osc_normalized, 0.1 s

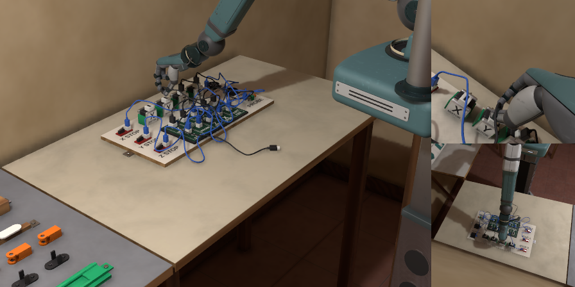R 747 199 99, 21 14 -97, 96 14 23, 5, tips 17 33 124, 16 60 125, 7 45 62. Base. Camera -654 1175 867, 67 -56 -49, -64 -76 -1

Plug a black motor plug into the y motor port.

[0.000, 0.000, 0.000, 0.000, 0.000, 0.000, 1.00, 0.000, 0.000, 0.000, 0.000, 0.000, 0.000, 0.000, 0.000, 0.000, 0.000, 0.000, 0.000]
